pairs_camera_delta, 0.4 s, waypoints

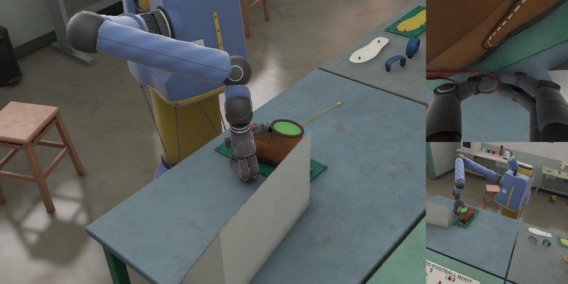R 97 89 1736, 10 71 69, 30 64 -71, 6, tips 0 -15 158, 15 14 160, -15 13 160. Base. Camera 1911, -9 -80 -59

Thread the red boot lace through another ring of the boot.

position x=+0 y=+0 z=+1 rotation rx=+0.1 ry=+0.0 rz=+0.0 grip=-6 thumb thumb_x=+0 thumb_y=+5 thumb_z=+0 index index_x=+0 index_y=-5 index_z=+0 middle middle_x=+0 middle_y=-5 middle_z=+0 | base forward=+0 left=+0 turn_left=+0.0
